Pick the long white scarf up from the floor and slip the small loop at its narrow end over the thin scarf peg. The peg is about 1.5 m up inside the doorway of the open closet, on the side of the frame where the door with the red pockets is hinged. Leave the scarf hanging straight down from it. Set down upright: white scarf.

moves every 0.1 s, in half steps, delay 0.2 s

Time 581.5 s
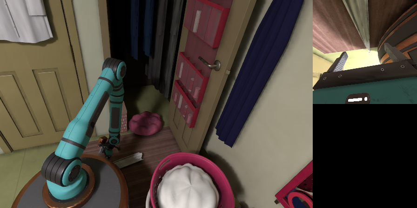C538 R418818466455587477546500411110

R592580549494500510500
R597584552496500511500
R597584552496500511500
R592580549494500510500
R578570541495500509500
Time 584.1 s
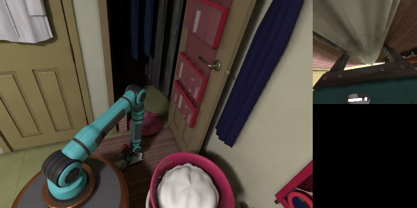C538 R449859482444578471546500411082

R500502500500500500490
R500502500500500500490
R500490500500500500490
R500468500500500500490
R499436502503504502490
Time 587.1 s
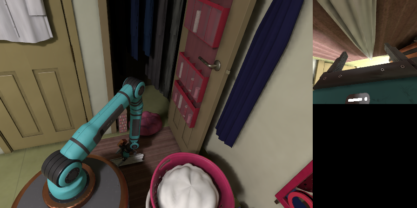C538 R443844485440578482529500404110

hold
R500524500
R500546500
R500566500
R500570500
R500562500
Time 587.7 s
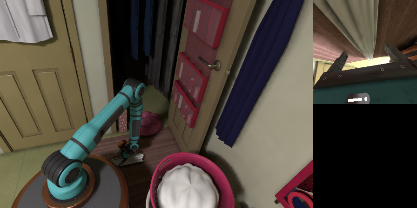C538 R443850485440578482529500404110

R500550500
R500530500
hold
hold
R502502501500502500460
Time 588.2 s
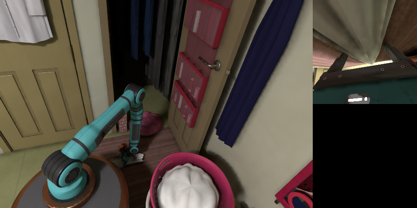C538 R443859485440578482529500404110

R502502501500500500460
R502502501500500500460
R500502500500500500460
R500502500500500500490
R500502500500500500490
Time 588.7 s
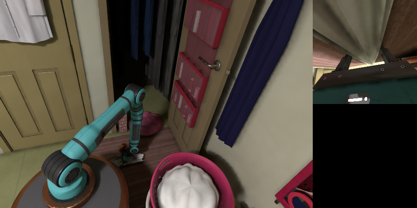C538 R443859485440578482529500404071

R500500500500500500490
R500486500500500500490
R500466500500500500490
R499440502502502501490
R499420502502504504490
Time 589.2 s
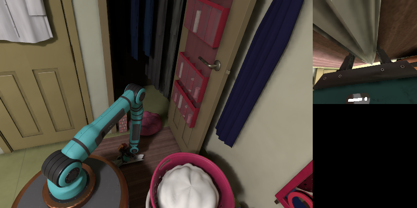C538 R443857485440578482529500404057

R501402503507508508490
R502392504508512514490
R503394506511514518490
R504404505511514518490
R504424505508512514490
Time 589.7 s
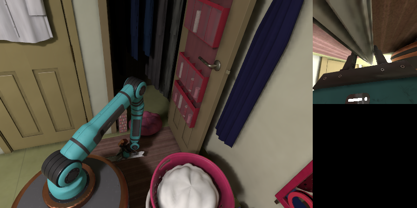C538 R443837486435575489523506403046

R502442504507510511490
R501466503503506506490
R502484501502502504490
hold
hold
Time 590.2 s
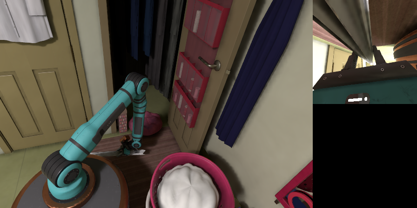C538 R444826486430571496516511402043

hold
R503478502502504504500
R507450504507508508500
R512414507513514514500
R516388509517520519500
R519370511519522523500
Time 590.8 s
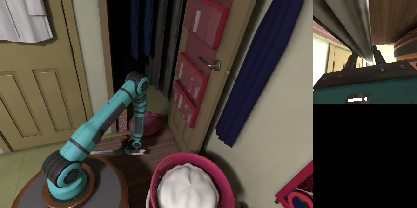C538 R444821487428569500514514402043

R524360511521524524500
R528358512521524524500
R530356513523526525500
R533356515523526525500
R533356515523526525500
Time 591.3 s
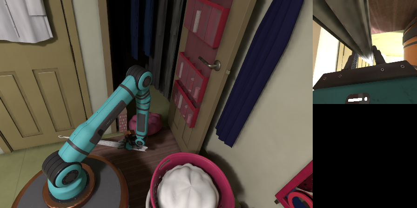C538 R449791489420555523493529405043

R537356517524526523500
R537356517524526523500
R538356518525528521500
R537356519525528521500
R535356523525530521500
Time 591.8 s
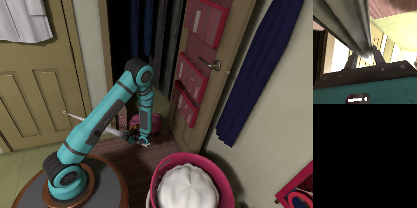C538 R456761493419537546470541414043

R535356527525530521500
R533356531525532521500
R533356535525532521500
R533356540525532521500
R531358543527534520500
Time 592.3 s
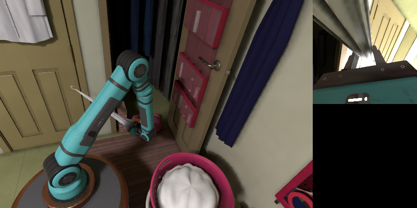C538 R463734497426519565449549429043

R530358548527534520500
R530360552527536520500
R528360555527536520500
R527362557528536519500
R526362559529538517500
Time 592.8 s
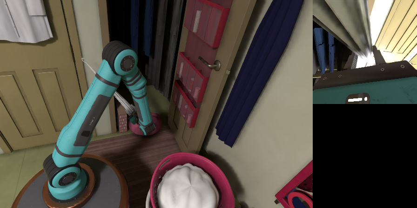C538 R469705507443496582428551452043

R528364560531538518500
R527366562532538516500
R529368561532538516500
R528372563531538514500
R528374563531538514500
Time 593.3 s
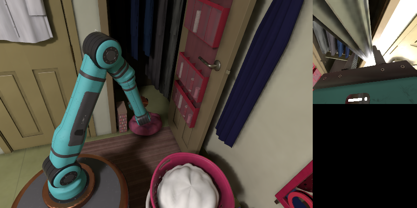C538 R474674520470470591413547487043

R529376565530538513500
R530380568530538513500
R530380573528540512500
R528384576528542512500
R527386580525542512500
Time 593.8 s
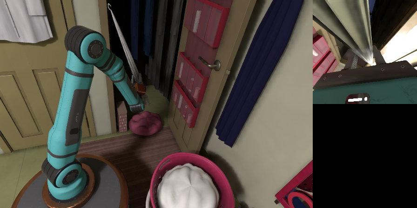C538 R480648533497450587410540520043

R528388583524542511500
R531390587521544512500
R530392589521544512500
R529396593518544513500
R528400595517542514500
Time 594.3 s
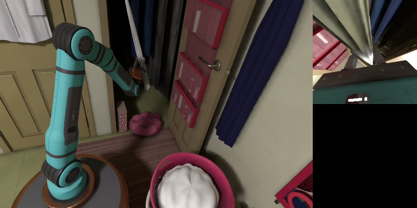C538 R485627548523438575417529548043

R532402597515542513500
R534404598514542515500
R539406596514544515500
R542412596514544515500
R544418588514544515500
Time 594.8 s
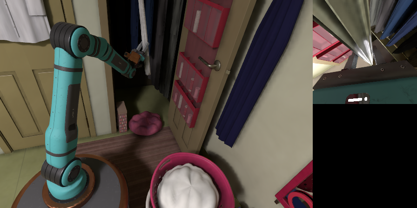C538 R492606567549433556434514574043

R547428578513540514500
R543442562510534510500
R537460544507526508500
R523478527504516505500
hold
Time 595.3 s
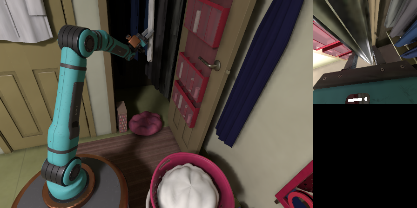C538 R501590584569435532459501591043

hold
hold
hold
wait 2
R505502499
hold
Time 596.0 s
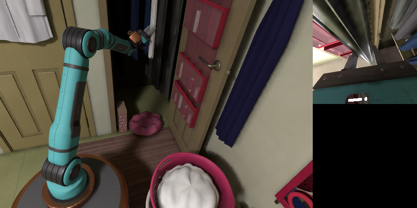C538 R502588585571435529462500592043

hold
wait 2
R511502520500498500507
R521502547500494500500
R535504580500490500500
R542506603500486500507
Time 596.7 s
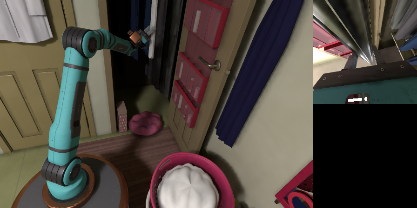C538 R504588588570436530461500592044

R547506615500484500507
R550506621500482500500
R550504621501482498507
R552504622499482497500
R553504621499482497507
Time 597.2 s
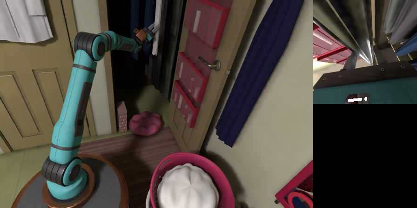C538 R513589611567435536452499588047

R553506621498484499500
R559506617500484500500
R567506612500486500507
R580506602500488500500
R589506590501490498500
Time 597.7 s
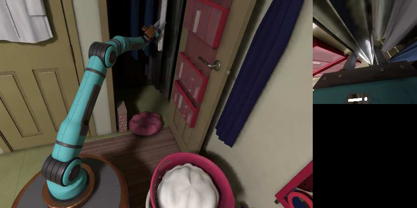C538 R524590635562435544442500582048

R590504573501492498500
R583504557
R572504539500496500507
R558502527500498500500
R538502515
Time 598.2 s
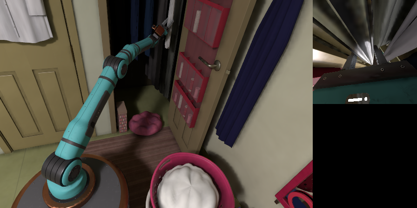C538 R539590650560435547438500579048

R522502506
hold
hold
hold
hold
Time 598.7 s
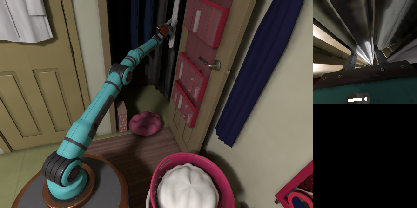C538 R545590652559435547438500578049

R514502504
R527500506
R536502505
R538502499
R530502487
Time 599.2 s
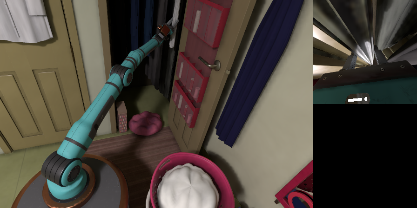C538 R548590653560435547438500578049

R523504476
R517508471
R515512467
R515516467
R516518465
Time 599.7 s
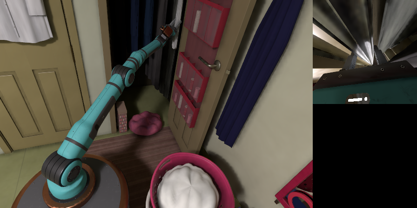C538 R552591649559435548438501578049

R516522468
R514520469
R508518482505500503507
R502518497
R499522513
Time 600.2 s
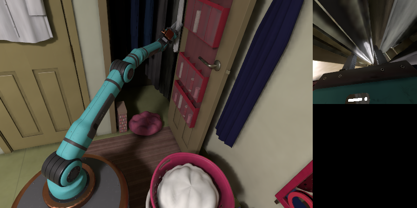C538 R554595642559435548438502578048

R496520523
R495518520
R496514514502500501507
R499512506500498500507
R502512504500498500507
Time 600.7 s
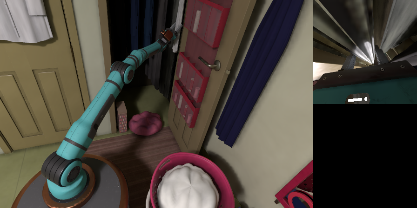C538 R553597645560435546439499579054

hold
R504510500498498499507
hold
R503510499
hold
hold
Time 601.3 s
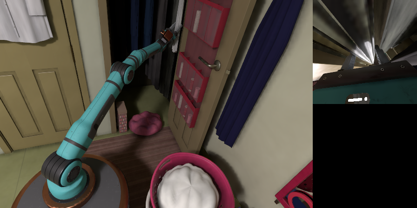C538 R553597646560434546438499579055

R502510501498500499540
R503508502498500499540
R503500499500500500534
hold
hold
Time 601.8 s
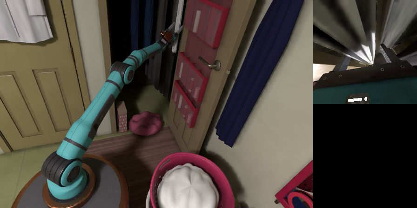C538 R553598646559434547438500578106

R503502499
R491502495
R471500486
R444500472499502502500
R419500456498502503500
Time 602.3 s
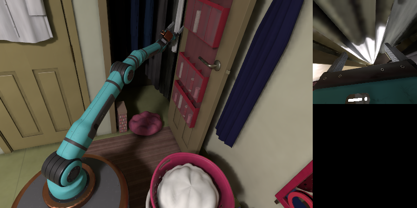C538 R553598646559435547438500578110

R406504439495504504500
R400508426494504506500
R401514415493506508500
R405518408494508510500
R408520408493508512500
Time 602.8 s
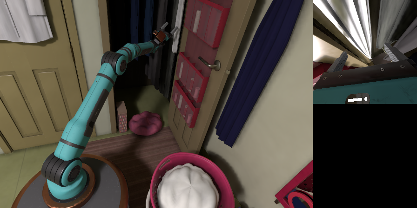C538 R535598635562437547439500580110

R417520408493508512500
R427518419494508510500
R442516432495508509500
R463514453496506507500
hold
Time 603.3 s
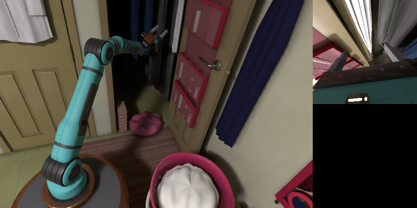C538 R515602616569444546444500583110

R494504490
hold
hold
hold
hold
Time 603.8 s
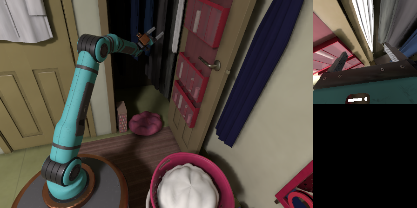C538 R513603613570446546445500584110

hold
hold
hold
hold
hold
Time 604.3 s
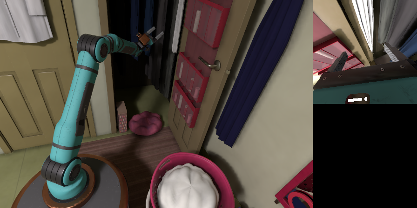C538 R513603613570446546445500584110

hold
hold
hold
hold
hold
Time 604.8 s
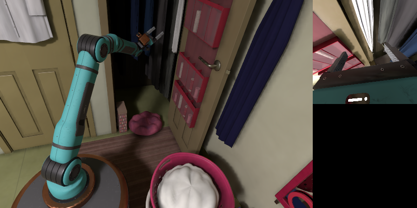C538 R513603613570446546445500584110

done
